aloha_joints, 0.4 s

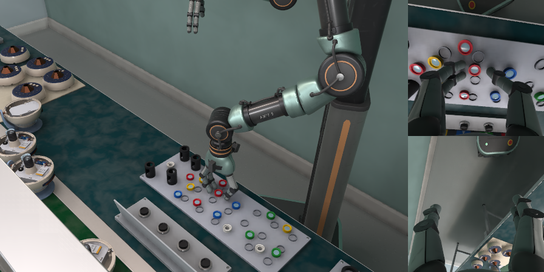R joints 6 0 109 0 -115 -90, 433 -237 265, 0 0 -100, 0 100 0, 126, tips 0 -75 146, 12 74 147, -12 74 147. L joints -27 19 88 19 -61 -28, 221 354 17, 0 0 -100, -89 46 0, 37, tips 0 28 145, 12 -26 147, -12 -26 147. Torso joints 931. Base. Camera 61 1229 893, 18 -77 -61, -97 -23 1
[-0.477, 0.329, 1.539, 0.339, -1.062, -0.497, 0.29, 0.000, 0.028, 0.145, 0.012, -0.026, 0.147, -0.012, -0.026, 0.147, 0.101, -0.001, 1.897, -0.002, -1.999, -1.572, 1.00, 0.000, -0.075, 0.146, 0.012, 0.074, 0.147, -0.012, 0.074, 0.147, 0.931, 0.000, 0.000, 0.000]

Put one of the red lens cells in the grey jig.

[-0.476, 0.329, 1.538, 0.339, -1.062, -0.497, 0.12, 0.000, 0.015, 0.145, 0.012, -0.014, 0.147, -0.012, -0.014, 0.147, 0.101, -0.001, 1.897, -0.002, -1.999, -1.572, 1.00, 0.000, -0.075, 0.146, 0.012, 0.074, 0.147, -0.012, 0.074, 0.147, 0.931, 0.000, 0.000, 0.000]
